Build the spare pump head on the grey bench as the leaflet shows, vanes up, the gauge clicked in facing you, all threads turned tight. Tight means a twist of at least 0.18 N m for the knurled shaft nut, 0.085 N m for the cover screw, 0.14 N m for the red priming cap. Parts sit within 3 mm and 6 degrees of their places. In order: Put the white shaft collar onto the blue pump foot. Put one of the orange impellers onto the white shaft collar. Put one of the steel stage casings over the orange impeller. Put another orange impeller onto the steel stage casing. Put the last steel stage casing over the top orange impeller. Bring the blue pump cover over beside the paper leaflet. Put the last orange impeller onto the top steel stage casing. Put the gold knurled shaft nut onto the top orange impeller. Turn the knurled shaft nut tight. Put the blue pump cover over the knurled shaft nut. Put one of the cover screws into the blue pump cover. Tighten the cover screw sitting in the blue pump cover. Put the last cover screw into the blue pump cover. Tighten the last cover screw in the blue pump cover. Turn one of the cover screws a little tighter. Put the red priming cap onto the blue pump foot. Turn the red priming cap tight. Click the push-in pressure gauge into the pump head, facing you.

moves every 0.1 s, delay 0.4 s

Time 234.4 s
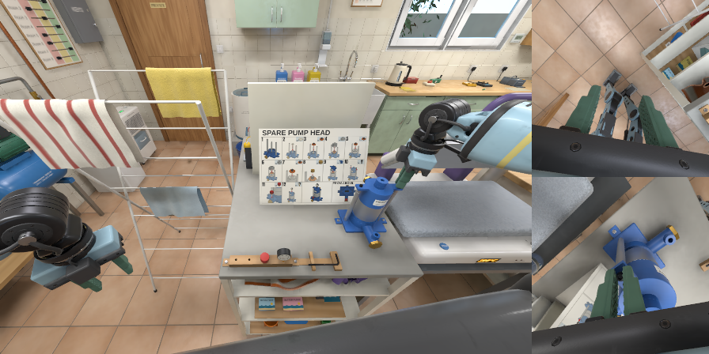C541 R604600353501600500434500425011e633547281 L416614292500600500580500560048e359562240 E492540

R500499501500442500500
R500501500500443500500
R500500500500444500500
R500500500500444500500
R500500500500444500500e500498500
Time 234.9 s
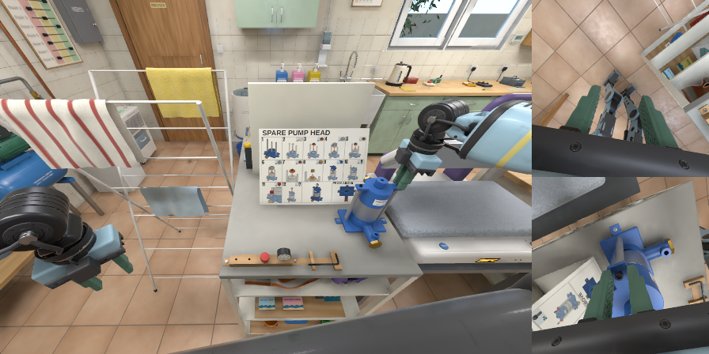C541 R603601354501600500507500400018e632547282 L416614292500600500580500560048e359562241 E492540

R500500500501444500500
R499499500501444500500
R500500500500444500500
R501500500500444500500
R500500501500444500500e500498500
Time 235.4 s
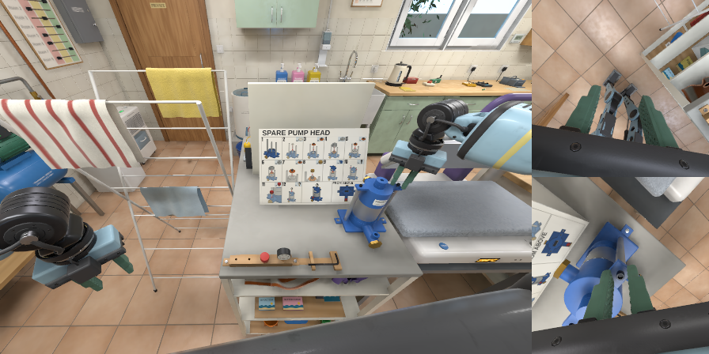C541 R603601354500600500591500458018e633547281 L416614292500600500580500560048e359562240 E492540

R500500500500444500500
R500499500500445500500
R500500500500445500500
R500501500500444500500
R500500500500444500500e500498499
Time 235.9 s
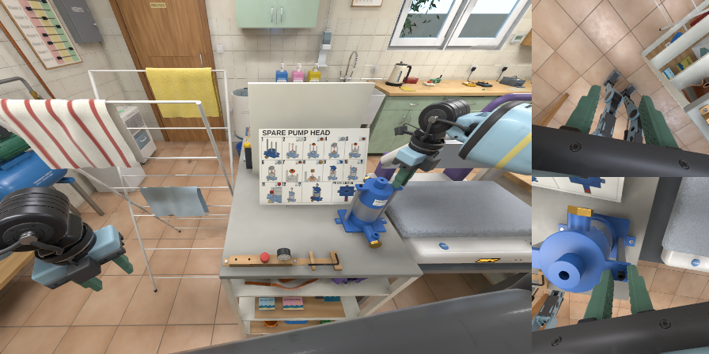C541 R603600353500600500574500567018e633547281 L416614292500600500580500560048e359562240 E492540

R500500500500444500500
R500499500500443500500
R500500500500442500500
R500500500500442500500
R500500500500441500500e499498502
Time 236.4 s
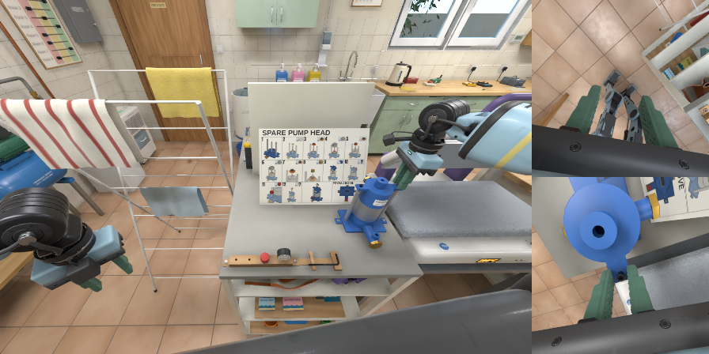C541 R603601354500600500489500599018e633548281 L416614292500600500580500560048e359562240 E492540

R500500500500441500500
R500499500500441500500
R501500500500448500500
R501500500500471500500
R500500500500491500500
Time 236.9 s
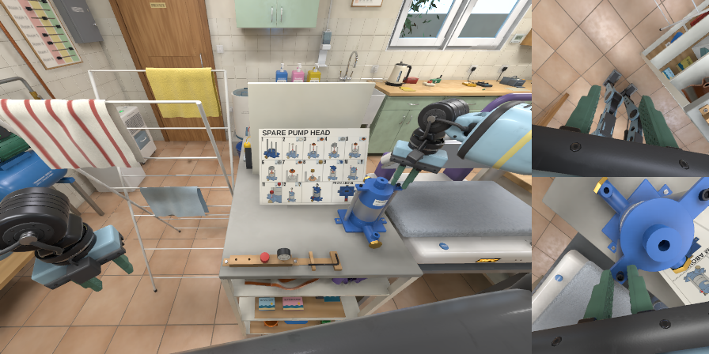C541 R603600354500600500403500525018e633548281 L416614292500600500580500560048e359562240 E492540

hold
hold
R500500500500525500482
R500501500500550500500e500497500
R500501500500558500500
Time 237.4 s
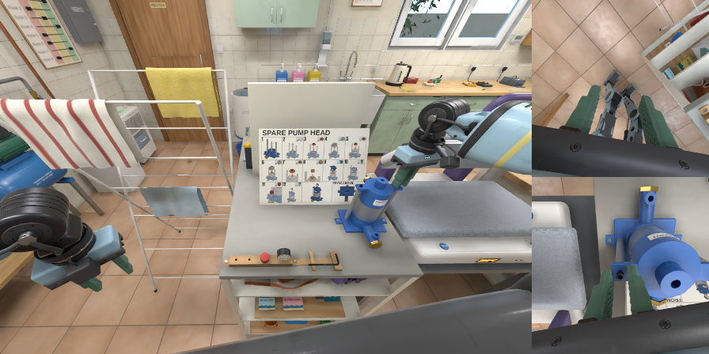C541 R603600354500600499403500476018e633548281 L416614292500600500580500560048e359562240 E492540

R499501500500559500500
R499501500500558500500
R499501500500556500500
R499501500500556500500
R499501500500556500500e500497499
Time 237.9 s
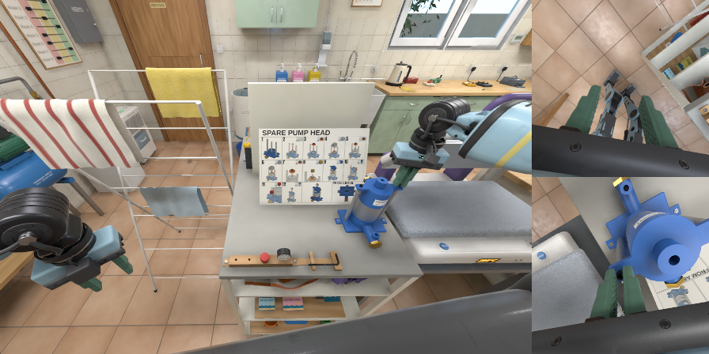C541 R604600354500600500416500554008e633548281 L416614292500600500580500560048e359562240 E492540

R499501500500556501500
R499501500500556501500
R499501500500556500500
R499501500500556500500
R499501500500556501500e500498500
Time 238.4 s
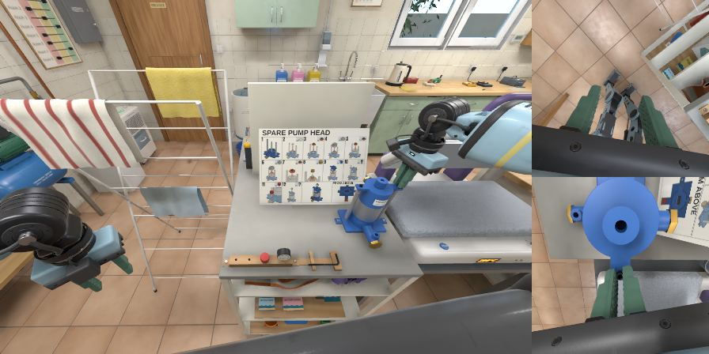C541 R603600354500600500496500600008e633547281 L416614292500600500580500560048e359562240 E492540

R499501500500556501500
R499501500500556500500
R499501500500556500500
R499501500500556500500
R499501500500556500500e500497500
